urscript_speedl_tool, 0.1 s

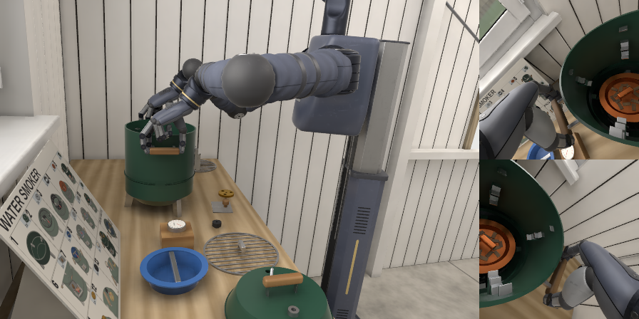R -250 272 1174, -6 98 19, -94 1 -34, 70, tips 16 6 125, 24 89 128, 6 94 125, -10 43 56, -22 42 51. L -176 271 914, 1 100 -1, 97 0 23, 69, tips 15 -6 125, 24 -86 126, 6 -95 125, -10 -43 56, -22 -42 51. Base. Camera 1251, 3 30 95, 100 -8 0

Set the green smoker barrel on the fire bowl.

speedl(in_tool([-0.008, -0.006, 0.008, 0.00, 0.00, 0.00]), a=5) # right
rq_move(108) # right
set_thumb([0.000, 0.000, 0.000]) # right
set_index([0.000, 0.000, 0.000]) # right
set_middle([0.000, 0.000, 0.000]) # right
set_ring([0.000, 0.000, 0.000]) # right
set_little([0.000, 0.000, 0.000]) # right
speedl(in_tool([-0.003, 0.000, 0.013, 0.00, 0.00, 0.00]), a=5) # left
rq_move(111) # left
set_thumb([0.000, 0.000, 0.000]) # left
set_index([0.000, 0.000, 0.000]) # left
set_middle([0.000, 0.000, 0.000]) # left
set_ring([0.000, 0.000, 0.000]) # left
set_little([0.000, 0.000, 0.000]) # left
set_base([0.000, 0.000, 0.00])
